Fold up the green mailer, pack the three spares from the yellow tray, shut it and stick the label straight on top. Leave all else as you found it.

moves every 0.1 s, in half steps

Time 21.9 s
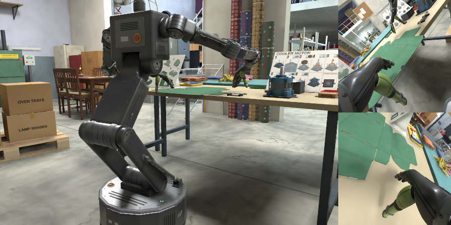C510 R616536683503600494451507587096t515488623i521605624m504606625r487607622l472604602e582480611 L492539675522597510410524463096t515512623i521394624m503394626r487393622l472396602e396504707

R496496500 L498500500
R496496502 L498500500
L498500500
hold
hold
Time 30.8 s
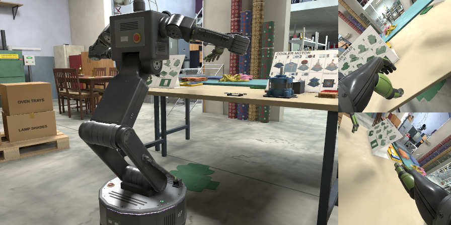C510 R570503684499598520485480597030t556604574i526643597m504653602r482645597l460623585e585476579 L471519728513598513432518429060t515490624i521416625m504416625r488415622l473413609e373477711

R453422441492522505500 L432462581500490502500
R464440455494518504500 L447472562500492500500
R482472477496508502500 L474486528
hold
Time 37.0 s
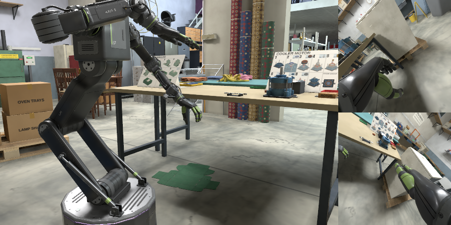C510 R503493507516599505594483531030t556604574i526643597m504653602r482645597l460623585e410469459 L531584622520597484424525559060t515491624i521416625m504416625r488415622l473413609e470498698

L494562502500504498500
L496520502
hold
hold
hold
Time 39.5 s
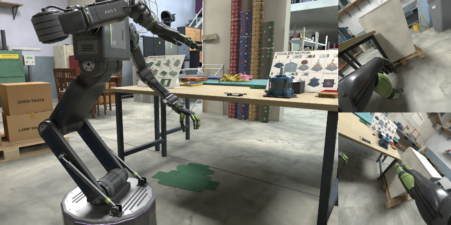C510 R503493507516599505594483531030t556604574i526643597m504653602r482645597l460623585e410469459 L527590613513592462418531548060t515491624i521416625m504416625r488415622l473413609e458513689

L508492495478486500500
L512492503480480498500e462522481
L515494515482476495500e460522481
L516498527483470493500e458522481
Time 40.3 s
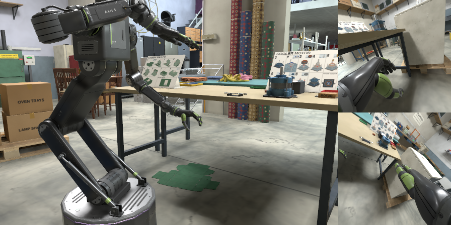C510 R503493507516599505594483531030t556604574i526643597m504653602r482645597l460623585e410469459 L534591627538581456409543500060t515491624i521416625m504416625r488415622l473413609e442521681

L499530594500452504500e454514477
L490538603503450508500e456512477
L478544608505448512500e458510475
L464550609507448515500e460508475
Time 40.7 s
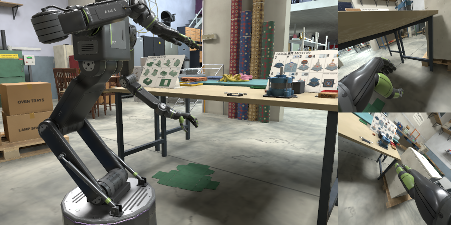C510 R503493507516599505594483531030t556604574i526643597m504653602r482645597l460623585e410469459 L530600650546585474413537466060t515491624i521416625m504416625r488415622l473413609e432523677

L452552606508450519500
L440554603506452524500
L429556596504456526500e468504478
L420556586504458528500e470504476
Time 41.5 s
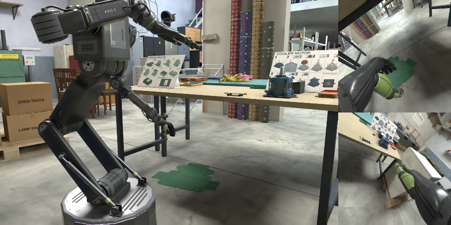C510 R503493507516598505594483531030t556604574i526643597m504653602r482645597l460623585e410469459 L497622685519598498437510423060t515491624i521416625m504416625r488415622l473413609e419524668

L420534530496476524500e483500485
L427528522496480522500e485500487
L437522515495484518500e487500489
L451518510495486514500e489500493
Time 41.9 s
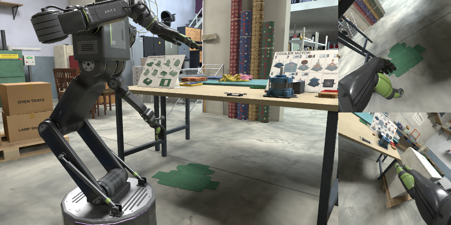C510 R503493507516598505594483531030t556604574i526643597m504653602r482645597l460623585e410469459 L478629690502600496451497413060t515491624i521416625m504416625r488415622l473413609e415524665

L460514505497490512500e492500495
L472508504497494508500e494500496
L486502503498496504500
hold
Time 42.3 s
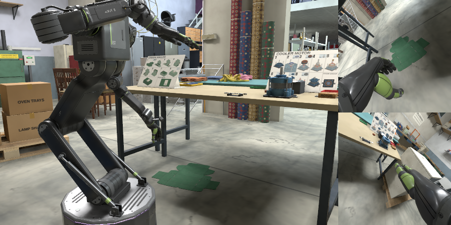C510 R502493507516598505594483531030t556604574i526643597m504653602r482645597l460623585e410469459 L473630690497600494456493411060t515491624i521416625m504416625r488415622l473413609e414524664

hold
L502500500
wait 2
R500504500 L500504500
R500510500e500510500 L500510500e500510502
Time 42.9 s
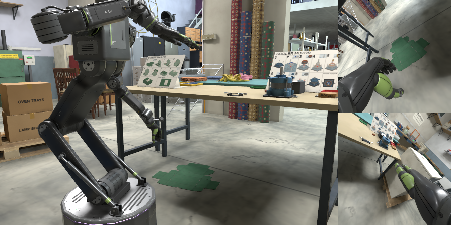C510 R502493507516598505594483531030t556604574i526643597m504653602r482645597l460623585e409469459 L473631690497600494456493411060t515491624i521416625m504416625r488415622l473413609e414524664

R502516502e502520500 L500516500e498518502
R502522502e502526500 L500522500e498526502
R500528500e500530500 L500528502e498530500
R500536500e500538500 L500536502e500538500
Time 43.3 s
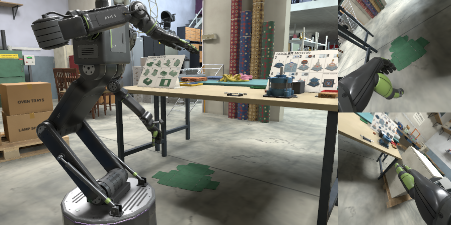C510 R503498507516599505594483531030t556604574i526643597m504653602r482645597l460623585e410475459 L473635690497600494456493411060t515491624i521416625m504416625r488415622l473413609e414530664

R500540500e500542500 L500542500e502542500
R502546502e498542500 L502548500e506544498
R502550502e498542500 L502550500e508544497
R502546500e498542500 L500546500e504544498
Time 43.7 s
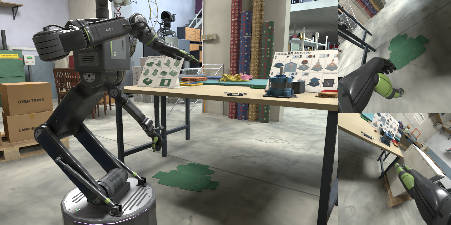C510 R502509507516599505594483531030t556604574i526643597m504653602r482645597l460623585e409484459 L473646690497600494456493411060t515491624i521416625m504416625r488415622l473413609e415539664

R502540500e500542500 L502540500e500542500
R502540500e500542500 L500540500e500542500
R502540500e500542500 L500542500e500540500
R500542500e498540500 L500542500e500542500
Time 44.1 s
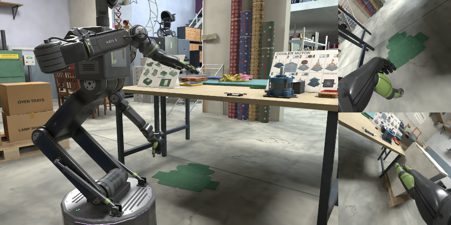C510 R503518507516598505594483531030t556604574i526643597m504653602r482645597l460623585e409493459 L473656690497600494456493411060t515491624i521416625m504416625r488415622l473413609e415548664

R500542500e500542500 L502540500e500542500
R502538502e502542500 L500538502e498540500
R502540502e502540500 L500540500e500540500
R502540500e500540500 L500540500e500540500
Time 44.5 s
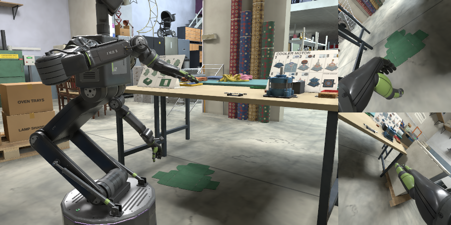C510 R502526507516598505594483531030t556604574i526643597m504653602r482645597l460623585e409502459 L473664690497600494456493411060t515491624i521416625m504416625r488415622l473413609e415557663

R502538500e500540500 L502538500e500540500
R502536500e500540500 L502538500e498540500
R502540500e500540500 L500540500e500542500
R502542500e500542500 L500540500e500540500
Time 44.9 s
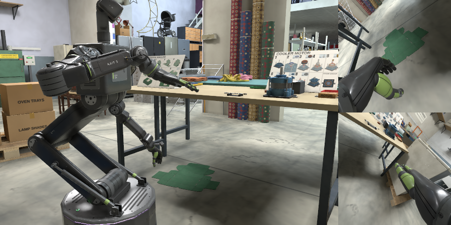C510 R502536507517598505594483531030t556604574i526643597m504653602r482645597l460623585e409511459 L473674690497600494456493411060t515491624i521416625m504416625r488415622l473413609e415566663

R502540500e500540500 L500540500e500540500
R502538500e500540500 L500538500e498540500
R502538500e500540500 L502538500e498540500
R502542502e500542500 L500542500e502542500
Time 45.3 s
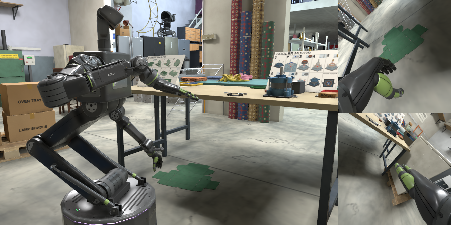C510 R502545507517598505594483531030t556604574i526643597m504653602r482645597l460623585e409520459 L473682690497600494456493411060t515491624i521416625m504416625r488415622l473413609e415575663

R502542502e500540500 L502542500e500542500
R502542500e500542500 L502542500e500542500
R502540500e500542500 L500540500e498540502
R502542500e500542500 L500540500e500540500
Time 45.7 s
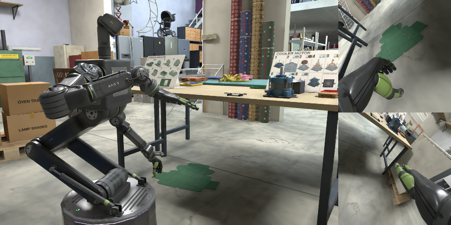C510 R502554507516598505594483531030t556604574i526643597m504653602r482645597l460623585e409529459 L473692690497600494455493411060t515491624i521416625m504416625r488415622l473413609e415584664

R502538500e500540500 L500538502e498540500
R502540500e500542500 L500540500e498542500
R500544500e498544500 L500544500e500542500
R500542500e498542500 L502542500e502542500
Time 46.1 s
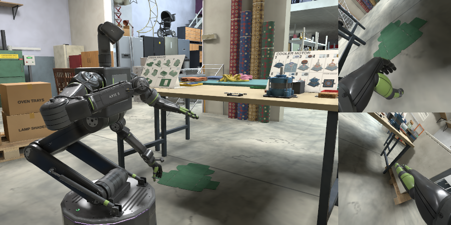C510 R502563507516598505594483531030t556604574i526643597m504653602r482645597l460623585e409539459 L473701690497600494456493411060t515491624i521416625m504416625r488415622l473413609e415594664

R502540500e500540500 L502540500e500540500
R502540500e500540500 L500540500e500540500
R502540502e500540500 L500540500e500540500
R502538502e500540500 L500540500e500540500
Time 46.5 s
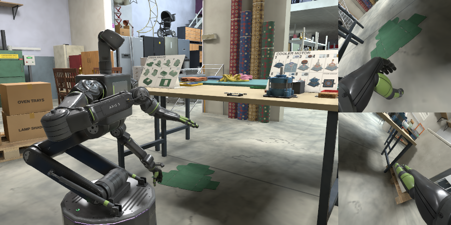C510 R502572507516598505594483531030t556604574i526643597m504653602r482645597l460623585e409547459 L473710690497600494456493411060t515491624i521416625m504416625r488415622l473413609e415603664

R502538500e500540500 L500540500e498540500
R502540500e500540500 L500540500e498542500
R502540500e500542500 L500538500e498542500
R502536500e500540500 L500536500e496538500
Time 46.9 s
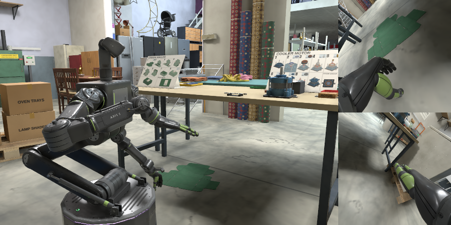C510 R503581507517598505594483531030t556604574i526643597m504653602r482645597l460623585e409556459 L473719690497600494456493411060t515491624i521416625m504416625r488415622l473413609e415612664

R500532500e502538500 L500530500e492536503
R500524500e502532500 L500524500e492530505
R502518500e502522500 L500518500e496520502
R502510500e500510500 L500510500e500510500
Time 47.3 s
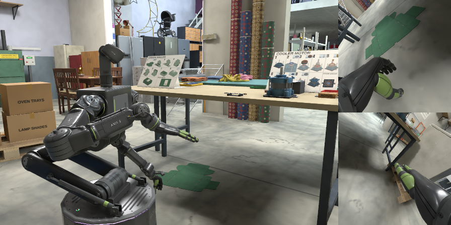C510 R502587507517598505594483531030t556604574i526643597m504653602r482645597l460623585e410563459 L473724690497600494456493411060t515491624i521416625m504416625r488415622l473413609e414618664

Le500504500
hold
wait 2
Lt500501500i500498500m500501500
Lt500506501i499493501m500515494r500508499l500503500
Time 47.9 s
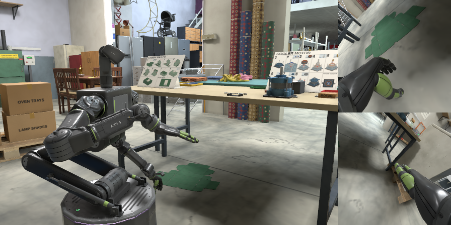C510 R502587507517598505594483531030t556604574i526643597m504653602r482645597l460623585e410564459 L473725690497600494456493411060t515491624i521415625m504417625r488415622l473413609e414619664

Lt500514500i497485500m501533477r500531486l502521499
Lt500518499i495484499m502536460r501540466l506543483
Lt500515498i496487498m501522459r502532454l506543459
Li497494498r501514465l503523457
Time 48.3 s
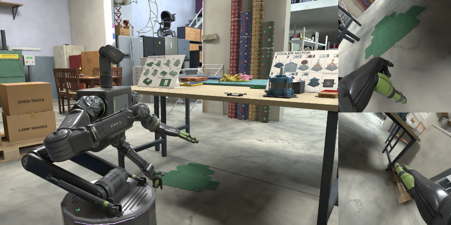C510 R502587507516598505594483531030t556604574i526643597m504653602r482645597l460623585e410564459 L473725690497600494456493411069t515510624i516396625m506455585r489457587l478458590e414619664

Lr501503483
Lm500500497l499497491
Lr501500498l500499496
Lr500499496l501500497 B501504500
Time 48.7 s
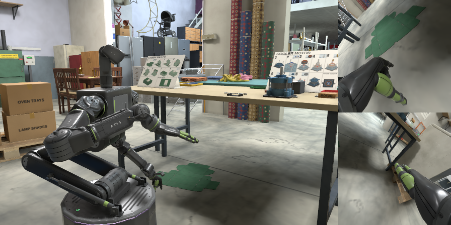C510 R502587507517598505594483531030t556604574i526643597m504653602r482645597l460623585e410564459 L473725690497600494456493411071t515512623i515397625m506456575r490460569l478461561e414619664

B503513500
Lr500500498 B507526501
R504500506 B510539501
B512549501
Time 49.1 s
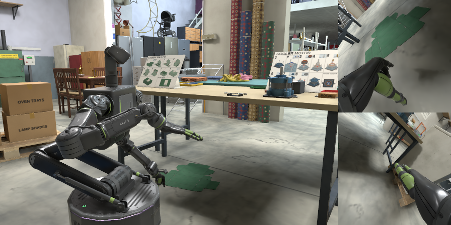C510 R510587518516598506593483531030t556604574i526643597m504653602r482645597l460623585e416564468 L480725702497600494456493411071t515512623i515397625m506456575r490460566l479461560e419619673

B514555502
B515559502
B515560502
B515557502
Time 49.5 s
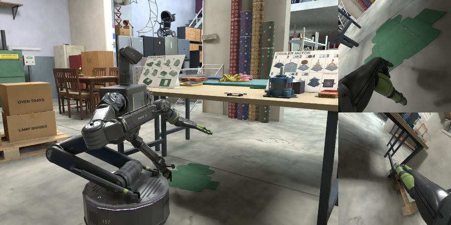C510 R524587542516598505593483532030t556604574i526643597m504653602r482645597l460623585e430564490 L493725725497600494456493410071t515512623i515397625m506456575r490460566l479461560e432619696

B513552502
B511544501
B509534501
L500498500 B506522501
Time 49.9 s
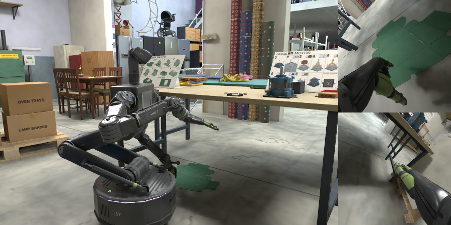C510 R534587558516599505593483532030t556604574i526643597m504653602r482645597l460623585e441564508 L502725741497600494457493410071t515512623i515397625m506456575r490460566l479461560e442619713

hold
hold
hold
hold
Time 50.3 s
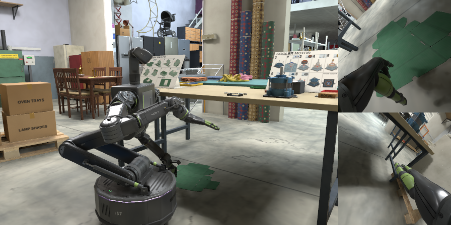C510 R534587559516598506593483532030t556604574i526643597m504653602r482645597l460623585e442564510 L502725742497600494457493410071t515512623i515397625m506456575r490460566l479461560e443619715

hold
hold
hold
L506510500496500502500t500495501i500506501
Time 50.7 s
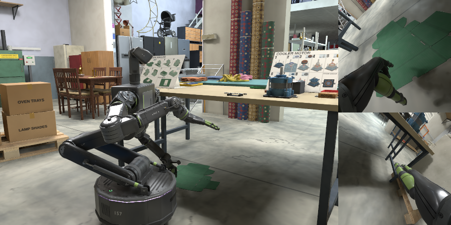C510 R534587559516598505593483532030t556604574i526643597m504653602r482645597l460623585e442564510 L502725742497600494457493410070t515512623i515397625m506456575r490460566l479461560e443619715

L512520501494500502500t500488502i500512501
L514524503494500502500t500486501i500511500
L514524501492500505500t500488498i500506498
L514522501492500505500t500490491i500508488
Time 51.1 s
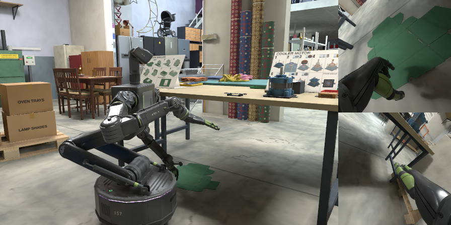C510 R534587559516598506593483532030t556604574i526643597m504653602r482645597l460623585e442564510 L505731742494599488457487411046t515495623i515411625m506456575r490460566l479461560e450620717

L512522503494500504500t500488484i500510484
L508522501t501486493i500509498m500500499r500500499l500500499
L506520502t500500499i500500497
L502518502t500499495i501502494
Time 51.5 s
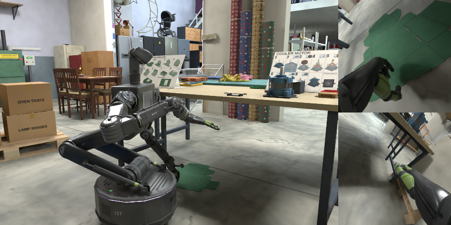C510 R534587559516598505593483532030t556604574i526643597m504653602r482645597l460623585e442564510 L506735742493599486457484411031t516485614i515421615m506456574r490460566l479461559e457622716

L500518500t500503495i501500492
L500518500
L500518502t500501499
L500516502t500500499
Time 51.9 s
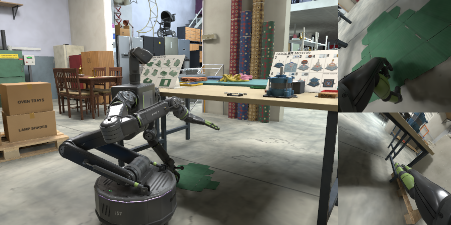C510 R534587559516598505593483532030t556604574i526643597m504653602r482645597l460623585e442564510 L506739742493599486457484411032t516486609i516421609m506456574r490460566l479461559e462623715

L500516500
L500516502
L502514500
L500512496i499497503
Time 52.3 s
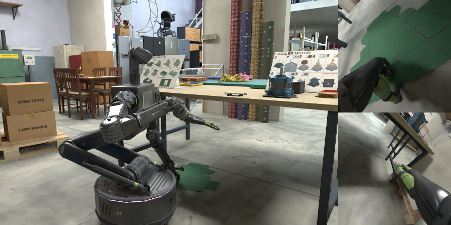C510 R534587559517598506593483532030t556604574i526643597m504653602r482645597l460623585e442564510 L506742743494599487457486411030t516485608i516425606m506456574r490460566l479461559e468623713

Li499495504
Li499494505
Li499493505
L497510490i498492505
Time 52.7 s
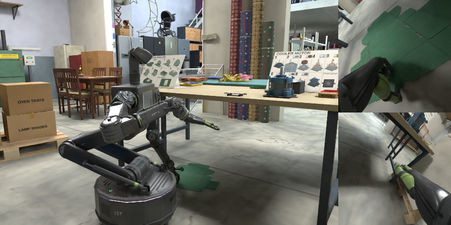C510 R534587559516598506593483532030t556604574i526643597m504653602r482645597l460623585e442564510 L506742743494599488457486411030t516485608i516425606m506456574r490460566l479461559e468624713

L493510483i498491505
L488510473i498490506
L485512465496500502500
L481512461i499494505
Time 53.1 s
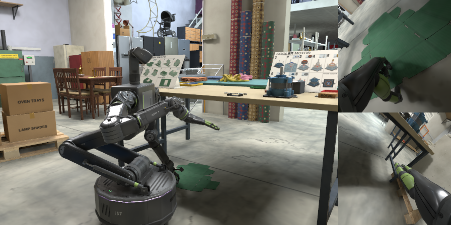C510 R534587559516598506593483532030t556604574i526643597m504653602r482645597l460623585e442564510 L506741741495599489458488410034t516485608i515416608m506456574r490460566l479461559e465624711

L479516460i499499505
L477518460494502502500i500505504
L475520456i501511504
L475520458i502516503
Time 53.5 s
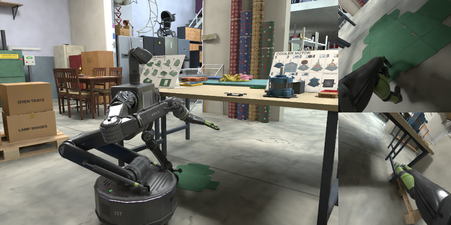C510 R534587559516598506593483532030t556604574i526643597m504653602r482645597l460623585e442564510 L504740736496600491457490410040t516485608i513405610m506456574r490460566l479461559e460624708

L479520467492500507500i502519502
Li503520501
Li502518500
Li502513500
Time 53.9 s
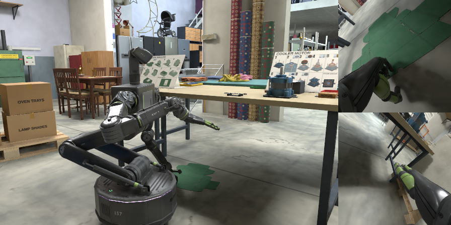C510 R534587559516598506593483532030t556604574i526643597m504653602r482645597l460623585e442564510 L502741733495599490457489410029t516485608i516426608m506456574r490460566l479461559e459624707

L491512489
L493498492i500501502
L492488495498500502500i500499503
L495488512502500500500i499496502
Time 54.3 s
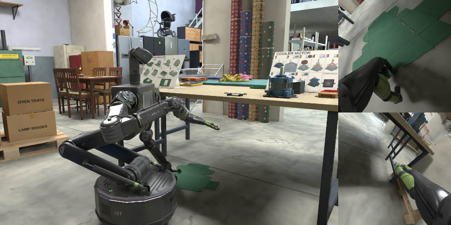C510 R534587559516598506593483532030t556604574i526643597m504653602r482645597l460623585e442564510 L501740732495599489457488410028t516485608i517428611m506456574r490460566l479461559e457624707

L498494528508502495500i499493499
L499498538512502495500i499494498
L497500536512500495500
L500498522i500498500
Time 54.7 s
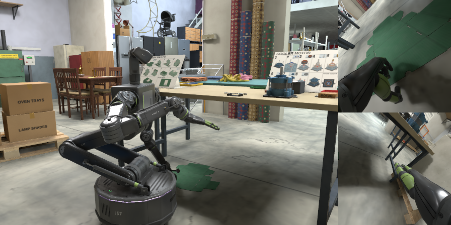C510 R534587559516598506593483532030t556604574i526643597m504653602r482645597l460623585e442564510 L500740740498600496456496410031t516485608i516422609m506456574r490460566l479461559e458624708

Li500499500
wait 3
L500500500
B500502500
B499508500
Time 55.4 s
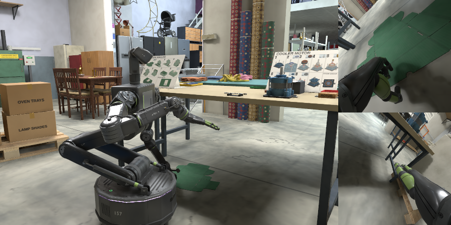C510 R534587559516598506593483532030t556604574i526643597m504653602r482645597l460623585e442564510 L501739740498600497456496410032t516485608i516421609m506456574r490460566l479461559e458624709

B498513500
B499510500
hold
hold
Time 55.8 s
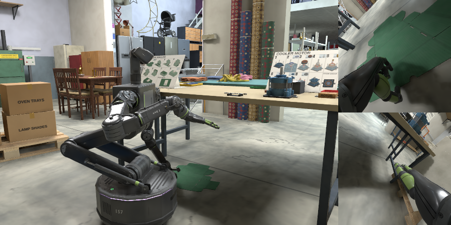C510 R535587563516599505593483532030t556604574i526643597m504653602r482645597l460623585e443564514 L501740744498600496456496410032t516485608i516421609m506456574r490460566l479461559e458624713

hold
hold
hold
L498506494504500498500
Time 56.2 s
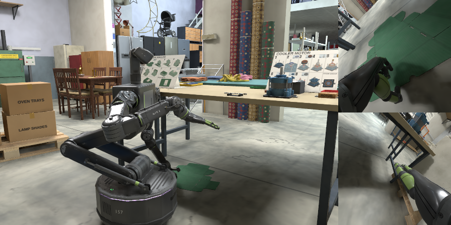C510 R535587563516598506593483532030t556604574i526643597m504653602r482645597l460623585e442564513 L501739744498600497456496410032t516485608i516421609m506456574r490460566l479461559e458624712

L497510490508500495500
L499512490508500495500
L502512494506500498500
L502512498
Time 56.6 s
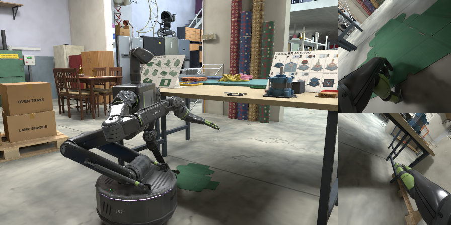C510 R535587563516598506593483532030t556604574i526643597m504653602r482645597l460623585e442564513 L501742742501600502456502410032t516485608i516421609m506456574r490460566l479461559e463625710

L500512498502500500500
L500510498
L500510500500500500500
Li500499502
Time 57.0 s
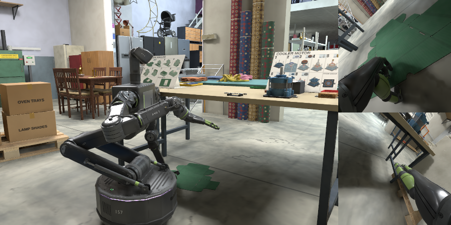C510 R534587562517598506593483532030t556604574i526643597m504653602r482645597l460623585e443564513 L501742742501600503457503410032t516485607i516421607m506456574r490460566l479461559e466625710

L500502500t500500501i500500502
L500502500500500500500
Lt500499500
hold
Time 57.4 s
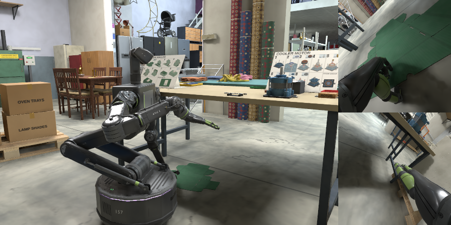C510 R535587563516598506593483532030t556604574i526643597m504653602r482645597l460623585e443564514 L501742742502600503457503410031t516485607i516422608m506456574r490460566l479461559e465625710

hold
hold
L500502498
L500498498
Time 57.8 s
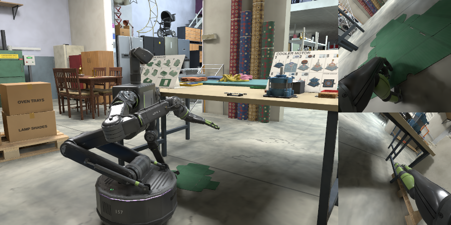C510 R535587563516598506593483532030t556604574i526643597m504653602r482645597l460623585e443564514 L501742743502600503457504410030t516485607i516422608m506456574r490460566l479461559e465625710

hold
L500500498496500502500t501496499i501504499
L500504498494502504500
L500506498494502504500
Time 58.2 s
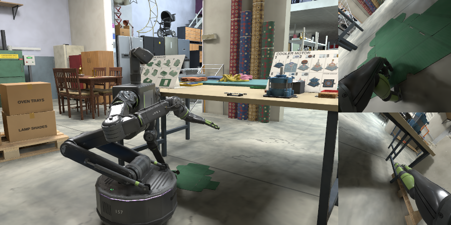C510 R535587563516598506593483532030t556604574i526643597m504653602r482645597l460623585e442564513 L501742742501600501456501410026t516482607i516424607m506456574r490460566l479461559e464625710

L502502500t500496499i500505500
L502502500t500496500
L502502502i500504501
L502502504t500502500i500504501
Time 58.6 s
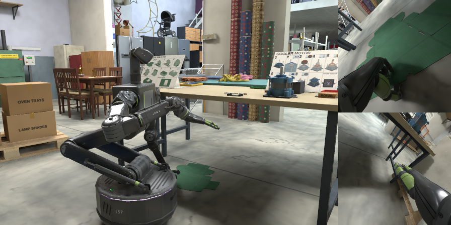C510 R535587563516598506593483532030t556604574i526643597m504653602r482645597l460623585e442564513 L502742742500600500456500410023t516480607i517428607m506456574r490460566l479461559e464625711

L502502504498500500500i501504501
L502502504i501504501
L502502504i501504501
L502502504i500504501
